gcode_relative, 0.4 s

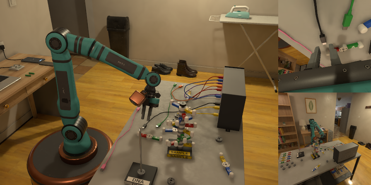R 547 3 58, -6 -43 -90, 99 -13 0, 24. Base. Camera 917 -1151 897, -29 82 -49, 95 32 -2

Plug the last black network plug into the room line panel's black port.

G91 G1 X-1.9 Y-3.1 Z-33.6 A-0.5 B0.3 C-1.1 S23.7
